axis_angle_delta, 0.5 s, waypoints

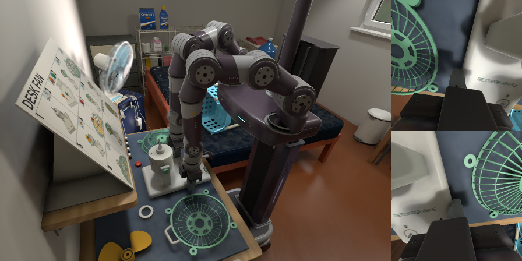R 359 -82 43, -1 -1 -100, -1 -100 1, 0. L 362 106 42, -1 0 -100, 0 -100 0, 0. Base. Camera 605 650 754, -34 -74 -58, -93 37 6

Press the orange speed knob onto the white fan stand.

right position: -2.5 0.3 -0.3; rotation: 0.39 -0.92 -0.01 0.4
left position: -2.6 -0.2 -0.3; rotation: -0.30 -0.95 0.04 0.4; gripper: 0.5
base: 0.0 0.0 0.0
